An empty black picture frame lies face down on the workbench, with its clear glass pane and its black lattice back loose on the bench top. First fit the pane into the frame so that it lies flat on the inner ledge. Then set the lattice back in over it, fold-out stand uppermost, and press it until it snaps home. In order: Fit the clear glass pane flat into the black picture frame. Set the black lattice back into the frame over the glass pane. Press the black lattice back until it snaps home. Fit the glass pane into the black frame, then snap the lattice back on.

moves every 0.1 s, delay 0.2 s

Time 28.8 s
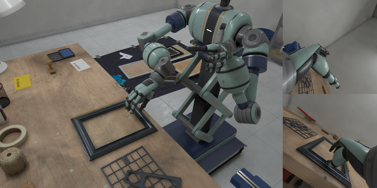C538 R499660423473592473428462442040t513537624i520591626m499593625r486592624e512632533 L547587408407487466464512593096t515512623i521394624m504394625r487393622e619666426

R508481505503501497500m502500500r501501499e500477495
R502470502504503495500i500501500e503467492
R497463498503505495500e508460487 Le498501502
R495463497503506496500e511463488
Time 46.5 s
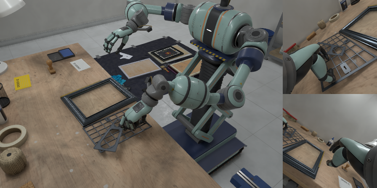C538 R469630497465588469434453442041t513537624i521593625m503593625r488594622e493610610 L493668402500600500587500549022t516479607i517429608m506454563r490457555e594644424

L502505500
hold
hold
hold
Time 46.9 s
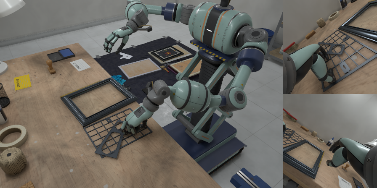C538 R469630498464588469434453442041t513537624i521593625m503593625r488594622e493610610 L493672401499600500587501549022t516479607i517429607m506454563r490457555e596645424

L501503501500496500500t500496499i501505499
L501502501500493500500t500499500i500501500
Lt501501500i500499500
Lt501501500
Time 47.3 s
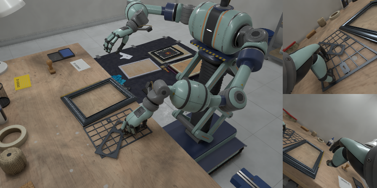C538 R469630497464588469434453442041t513537624i521593625m503593625r488594622e493610610 L493672401499600500586501552022t515479607i518429607m506454563r490457555e596646424

Lt500502500i499498500
Lt500502500
Lt499505501i500495500
Lt499506501i500495500
Lt501500501i500501501m500502511r500503511
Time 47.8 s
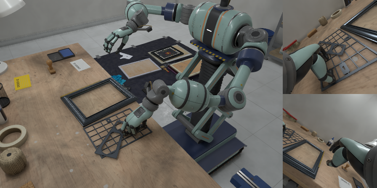C538 R469630497465588469434453442041t513537624i521593625m503593625r488594622e493610610 L493673401499600500584501554024t516480606i517427607m506454563r490457555e596646424

Lt501496500i499504501
Li500505501m500501509
Lt501496500i500505500
Li501505500
